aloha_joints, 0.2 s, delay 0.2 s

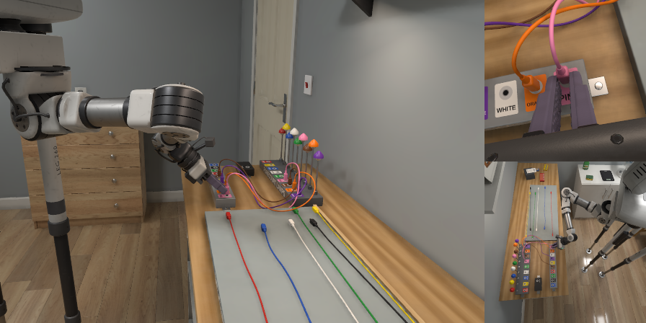R joints 17 98 -111 139 -147 84 111, 589 286 55, 67 27 -69, 37 -93 0, 11. Torso joints 642. Base. Camera 837 -734 442, -18 95 -28, 98 19 3
[0.304, 1.705, -1.945, 2.430, -2.562, 1.458, 1.945, 0.10, 0.642, 0.000, 0.000, 0.000]

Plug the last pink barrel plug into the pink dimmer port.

[0.306, 1.686, -1.965, 2.405, -2.550, 1.427, 1.929, 0.00, 0.641, 0.000, 0.000, 0.000]
